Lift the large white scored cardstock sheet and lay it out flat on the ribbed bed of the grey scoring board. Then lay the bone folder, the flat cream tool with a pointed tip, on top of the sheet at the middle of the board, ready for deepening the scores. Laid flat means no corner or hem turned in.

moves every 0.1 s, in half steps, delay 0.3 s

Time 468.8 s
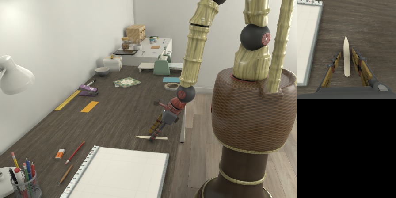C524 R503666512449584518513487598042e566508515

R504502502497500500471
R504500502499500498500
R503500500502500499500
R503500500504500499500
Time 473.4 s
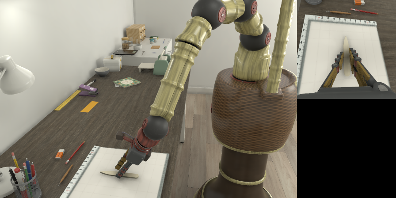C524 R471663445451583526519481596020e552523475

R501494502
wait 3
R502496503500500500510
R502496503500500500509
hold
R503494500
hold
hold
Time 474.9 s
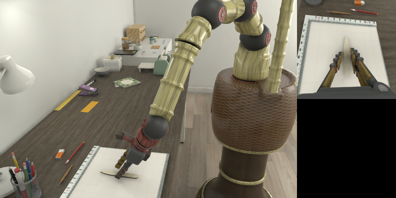C524 R470662445452583526519481596029e552523475

R534432485
R551428475500500500508
R561430468
R564432468500502500509
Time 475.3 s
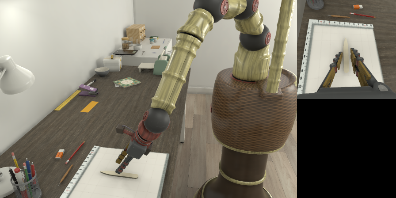C524 R472654444452584526519481596029e554518476

R564432468
R564432468502500499500
R561436468
R553444474502500499507
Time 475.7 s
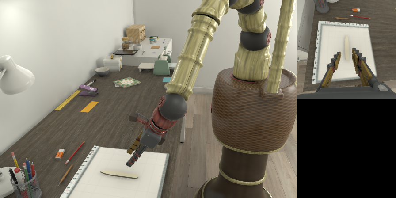C524 R487638436451583526520482596043e566503475

R542454479
R528470487
hold
hold
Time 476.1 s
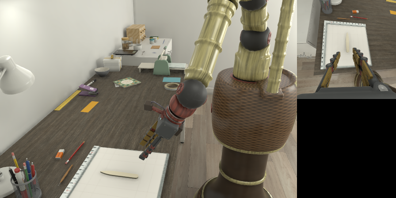C524 R498626430451583526519481596050e574495475

hold
hold
hold
hold
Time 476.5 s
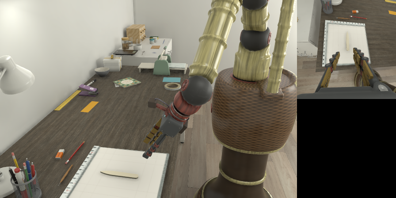C524 R499625429452583527520481596050e575494475

hold
hold
hold
hold
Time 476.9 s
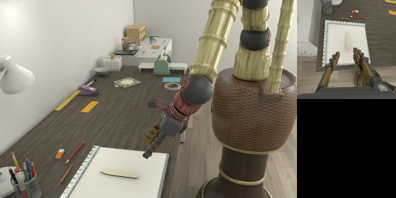C524 R499625429452583527520481596050e575494475

hold
hold
hold
hold
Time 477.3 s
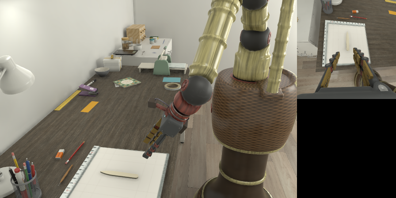C524 R499625429452583527520481596050e575494475

done
